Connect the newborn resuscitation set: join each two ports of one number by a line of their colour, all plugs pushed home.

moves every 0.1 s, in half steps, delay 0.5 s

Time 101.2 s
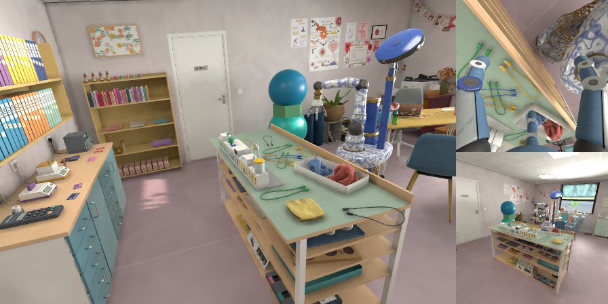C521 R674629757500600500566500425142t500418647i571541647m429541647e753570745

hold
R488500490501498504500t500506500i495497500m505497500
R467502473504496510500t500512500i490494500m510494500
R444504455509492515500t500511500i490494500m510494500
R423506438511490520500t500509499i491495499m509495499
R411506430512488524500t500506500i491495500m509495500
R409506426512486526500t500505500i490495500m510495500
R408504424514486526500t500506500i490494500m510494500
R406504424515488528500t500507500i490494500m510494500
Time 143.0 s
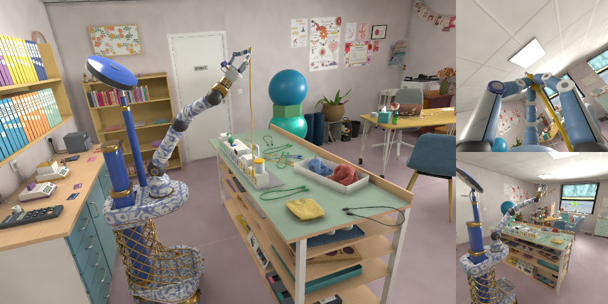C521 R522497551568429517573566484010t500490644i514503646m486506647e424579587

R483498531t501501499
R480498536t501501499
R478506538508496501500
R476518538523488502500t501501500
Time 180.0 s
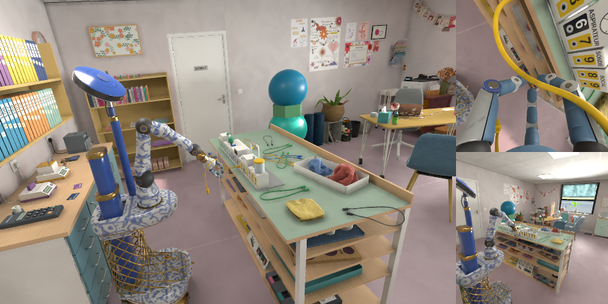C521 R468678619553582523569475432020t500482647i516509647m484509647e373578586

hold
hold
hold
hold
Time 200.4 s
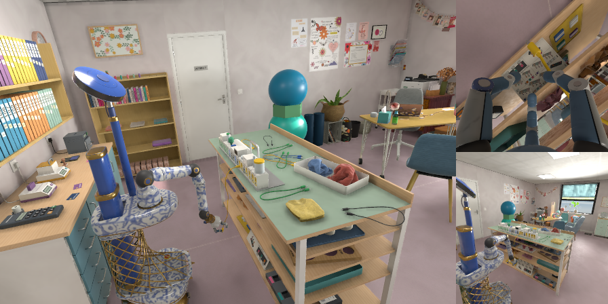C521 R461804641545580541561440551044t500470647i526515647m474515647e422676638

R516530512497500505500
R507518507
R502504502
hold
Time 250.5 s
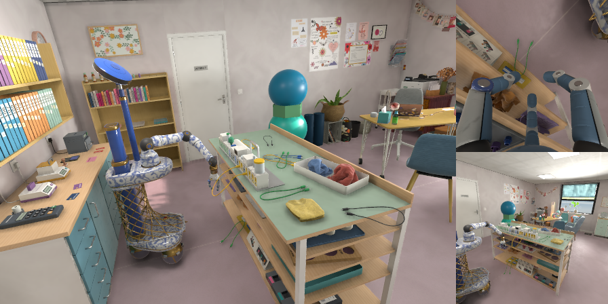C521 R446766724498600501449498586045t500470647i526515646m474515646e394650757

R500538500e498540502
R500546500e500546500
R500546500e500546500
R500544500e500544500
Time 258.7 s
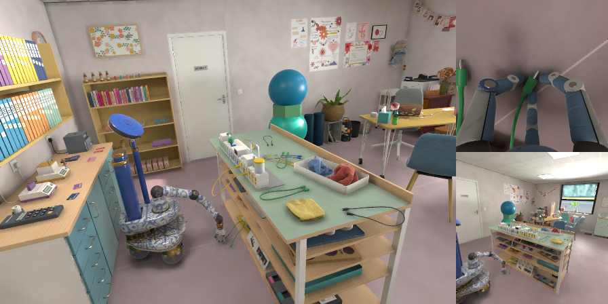C521 R446910723499600501451499587030t500476647i520511646m481512647e393788744

R496506501i494494497m504496499
Ri495493497m502496499
R496508501
hold
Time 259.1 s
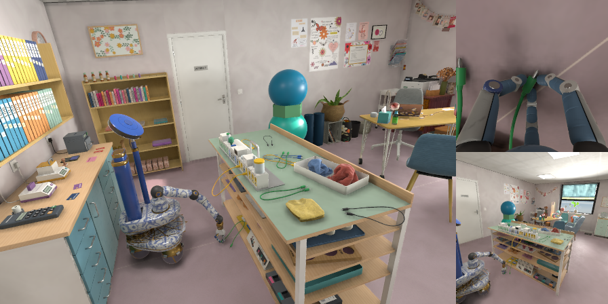C521 R446910723499600501451499587018t500482647i514509646m486508646e393789744

hold
hold
Ri495492497m502495498
hold
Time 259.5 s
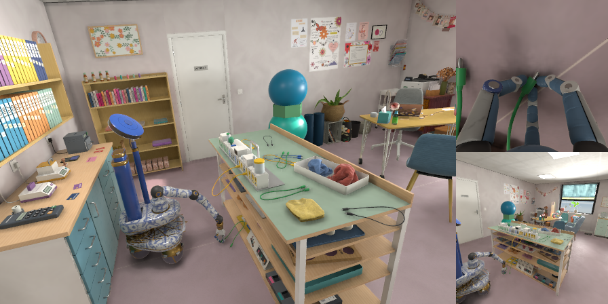C521 R446910723499600501451499587016t500482647i513509646m489508646e393789744

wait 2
R496506499
R494488491502494502500
R488466478502484502500i496491497m501496499
R485454458500462502500t500508496i497493497m500496499
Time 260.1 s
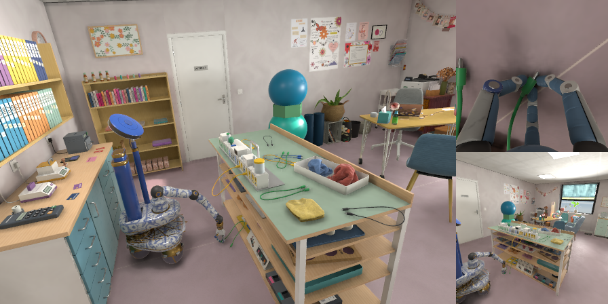C521 R446910723499600500451499587016t500482647i513509646m489508645e393789744

R478458441500442502500t500507497i498494498m499497500
R476468429500432500500t500508497i497494498
R473480425500430500500t500508496i496493497m500496499
R473490423500430502500t500509496m502495498
R473500423500430502500i495492496e514498459
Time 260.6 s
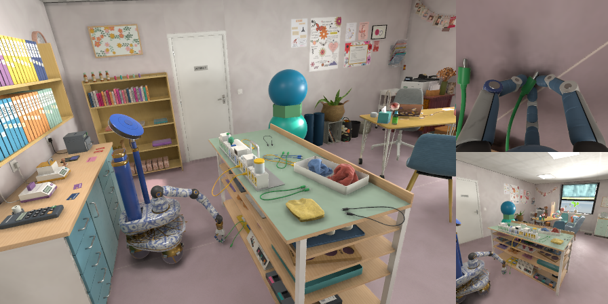C521 R445906721499600501446498584016t500482647i513509646m489507646e395785746

R473514425498430500500i496492497m501496499
R476526431498432500500
R484532452500446500500
R492532475500462500500
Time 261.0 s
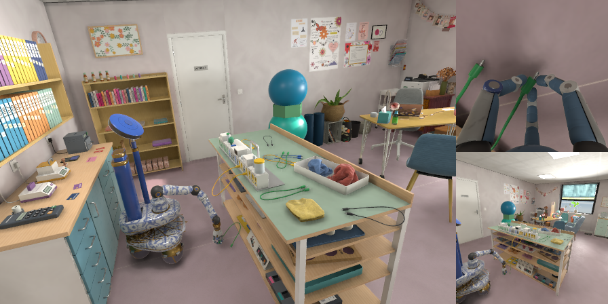C521 R440900709499600501417498555016t500482647i514509646m488507646e399775741

R496526490500480500500i497494498m500496499
R498518498t500507497i498495498m500497499
R500516500
R500514500500500498500i498494498
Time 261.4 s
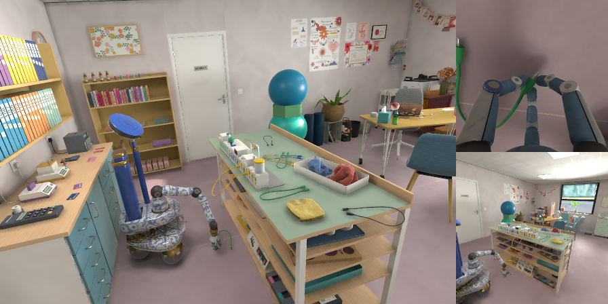C521 R434902691498600501400498499016t500482647i513509646m488507646e402776732

hold
R500502500
hold
Rt500508497i497493498
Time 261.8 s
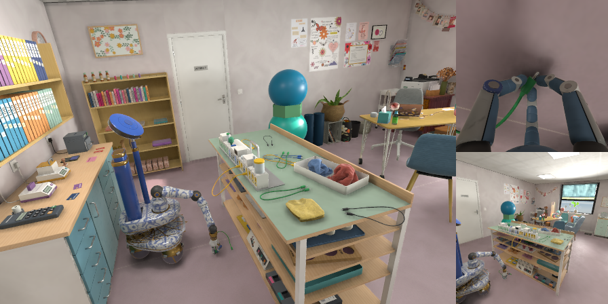C521 R433908688498600502402498482016t500482647i513509646m488507646e401781727

Rt500506498i497495498m501497499
Rt500502499i499498499m500499499
R500502498t500499500i501500500m499500500
Rt500498500i502500500m499501500
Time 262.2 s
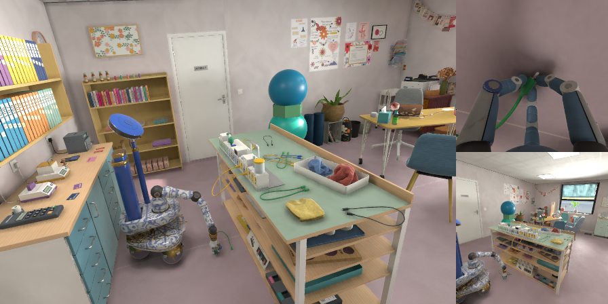C521 R433910688499600501402499481016t500482647i513509646m487507646e401783727

Rt500497500i502500500m498501500
Rt500496500i503501500m498501500
Rt500493500i506502500m493503500
Rt500486500i513506500m487507500
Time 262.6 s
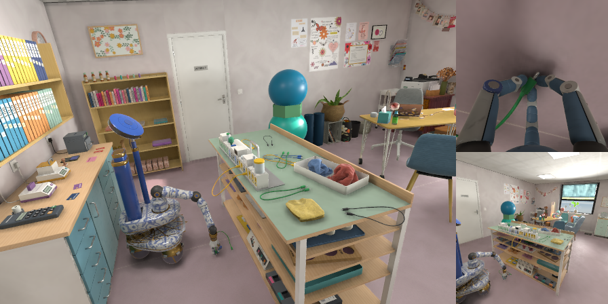C521 R433910688499600501402500481016t500482647i513510646m487507646e401783727

Rt500486501i514506501m485508501
Rt500488501i513505501m487507501
Ri509504501m491505501
Rt500500499i500499500m500501500
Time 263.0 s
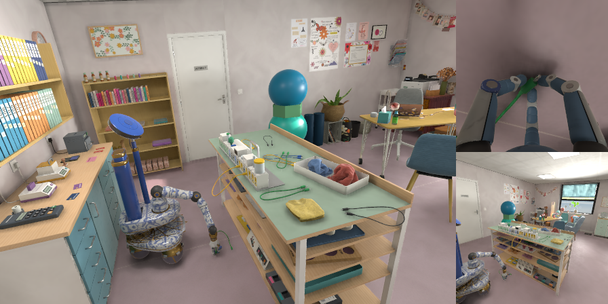C521 R433910688499600501402499482020t500481646i515511646m486509646e401783726

R500500500t500511497i487493496m513493496
Rt500521494i474486490m525486490
R500496500t500527489i467482481m532481481
R500486500t500494503i508505504m491505504
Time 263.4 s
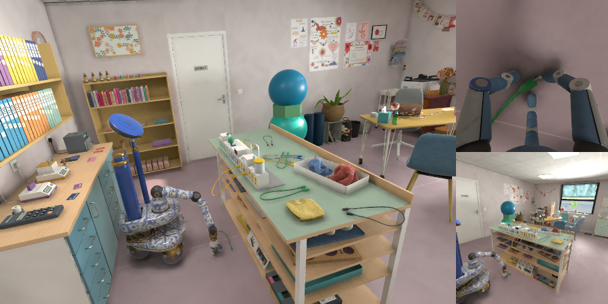C521 R433910688499600501402499482049t500466646i528516646m473515646e401783726

R500476500t500486506i521511509m481510509
R500466500t500485505i524512509m478511509
R500456500t500495502i509505503m491505503
R500442502t500501500i501500500m498501500
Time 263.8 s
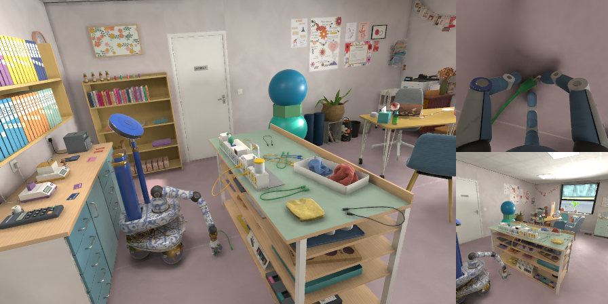C521 R433910688499600501402499482028t500475644i518510643m482510642e401783727

R500432502
R500440500t500501499
R500458500
R500480500i499500500
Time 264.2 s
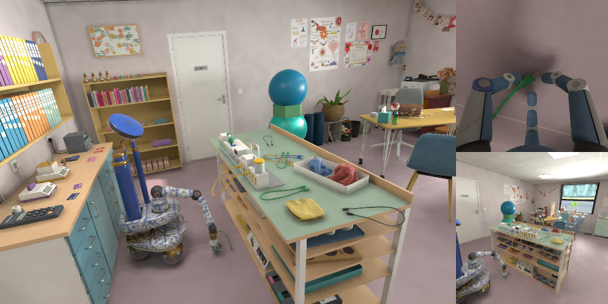C521 R433905688499600501402500481044t500469647i526515647m475515646e402778728

R500494500
hold
hold
R499496506495512495500t500504500i496497500m504498500
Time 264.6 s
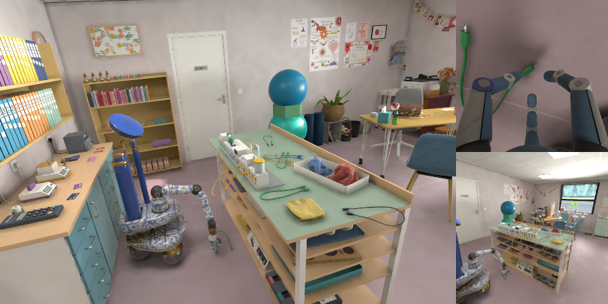C521 R433892688499600501402500481046t500470647i527515647m473516647e404767732

R498492512488526490500
R495490519481538485500t500504500i496497500m504498500
R494488525478546479500t500504500i496498500m504497500
R492486528476546478500t500502500i497499499m503498499e472488574
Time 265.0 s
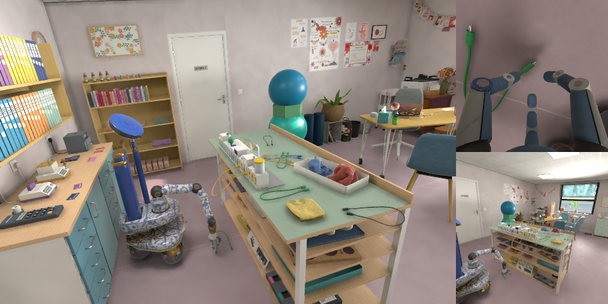C521 R433889688499600501402499481045t500469646i526515647m473515647e404765732

R495484529474544478500t500510496i487493494m513492494e464492579
R495486531474544476500t500501500i498499500m502499500e465494569
R493488530473542474500t500507498i491495497m508495497e480480540
R494488527473540472500t500497502i505503503m495503503e502462498
